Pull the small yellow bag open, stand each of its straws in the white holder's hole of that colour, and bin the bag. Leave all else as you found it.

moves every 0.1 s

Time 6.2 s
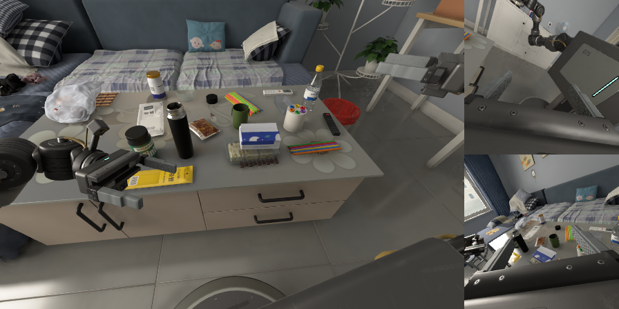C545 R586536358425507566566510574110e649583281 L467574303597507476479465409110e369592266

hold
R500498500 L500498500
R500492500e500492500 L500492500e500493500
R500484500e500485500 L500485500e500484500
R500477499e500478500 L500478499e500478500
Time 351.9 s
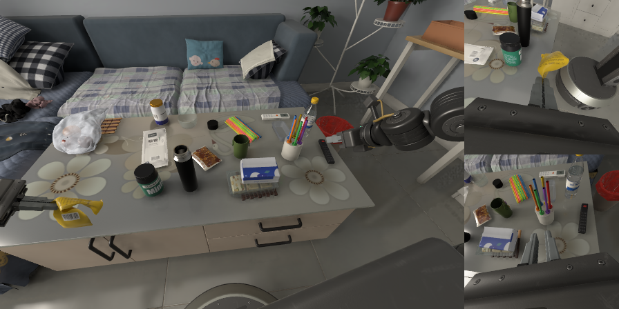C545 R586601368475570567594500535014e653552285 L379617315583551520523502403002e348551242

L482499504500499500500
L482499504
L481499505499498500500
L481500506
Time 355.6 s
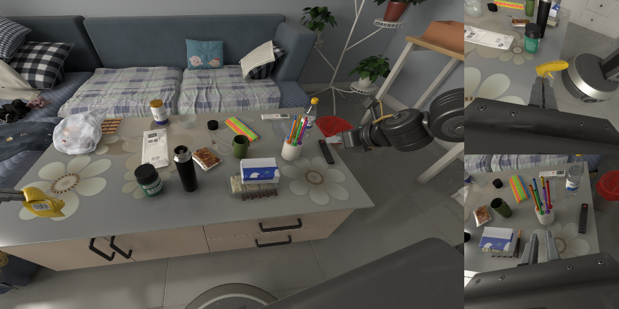C545 R586602368475570567594500535014e653552285 L352617322581553524528499404002e356555261

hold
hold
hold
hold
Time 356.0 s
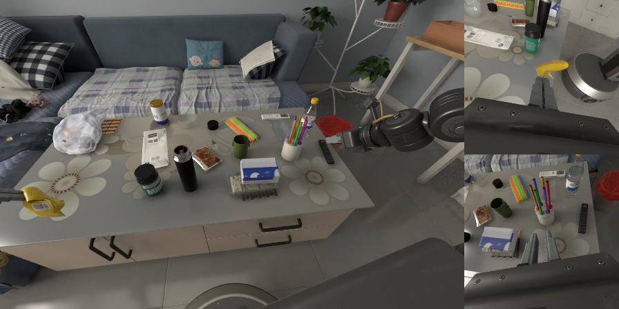C545 R586602368475570567594500535014e653552285 L352617322581553524528499404002e356555261

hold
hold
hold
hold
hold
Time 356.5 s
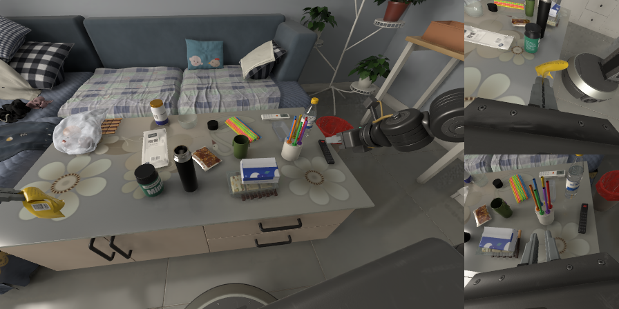C545 R586602368475570567594500535014e653552285 L352617322581553524528499404002e356555261

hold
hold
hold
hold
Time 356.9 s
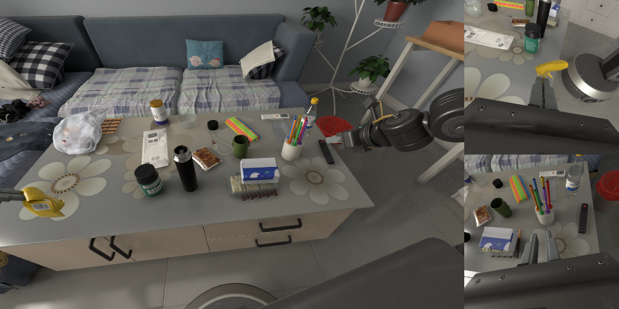C545 R586602368475570567594500535014e653552285 L352617322581553524528499404002e356555261

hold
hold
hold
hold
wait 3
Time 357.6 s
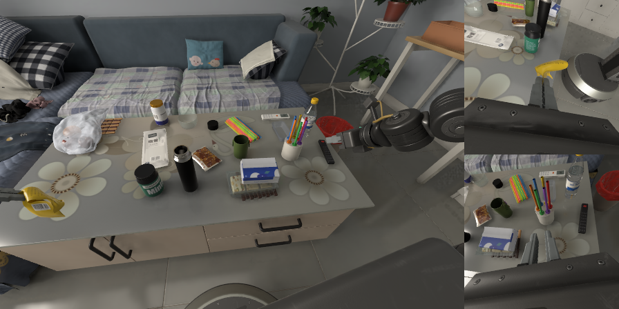C545 R586602368475570567594500535014e653552285 L352617322581553524528499404002e356555261

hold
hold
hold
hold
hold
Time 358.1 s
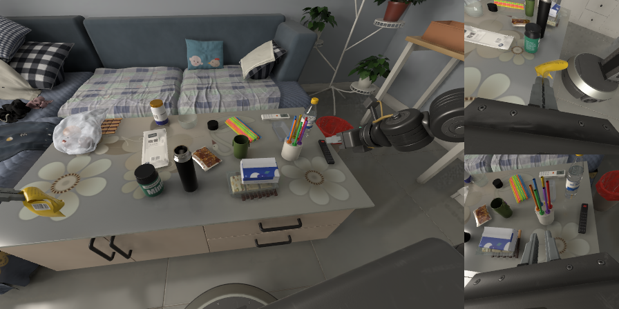C545 R586602368475570567594500535014e653552285 L352617322581553524528499404002e356555261

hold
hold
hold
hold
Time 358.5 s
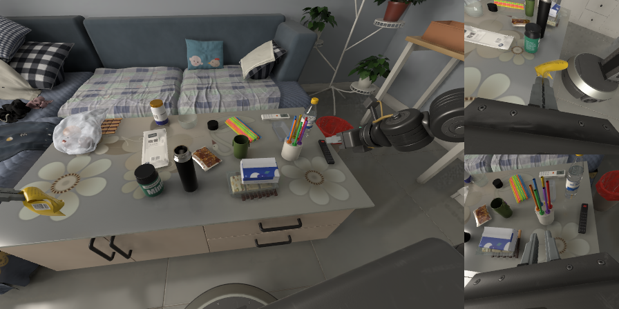C545 R586602368475570567594500535014e653552285 L352617322581553524528499404002e356555261

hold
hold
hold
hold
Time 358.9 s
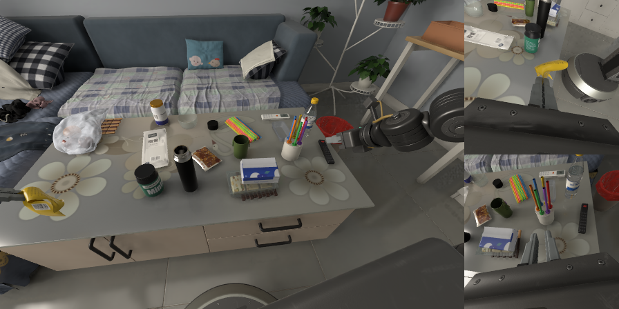C545 R586602368475570567594500535014e653552285 L352617322581553524528499404002e356555261

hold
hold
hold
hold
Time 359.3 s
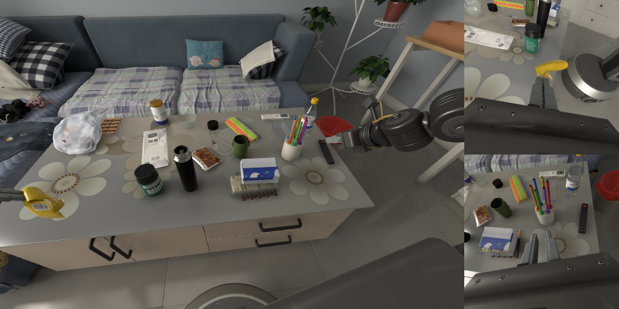C545 R586602368475570567594500535014e653552285 L352617322581553524528499404002e356555261

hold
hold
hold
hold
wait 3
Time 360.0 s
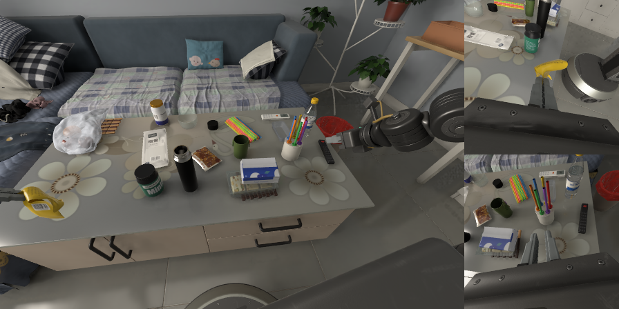C545 R586602368475570567594500535014e653552285 L352617322581553524528499404002e356555261

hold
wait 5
B496500500
B483500500
B467500500
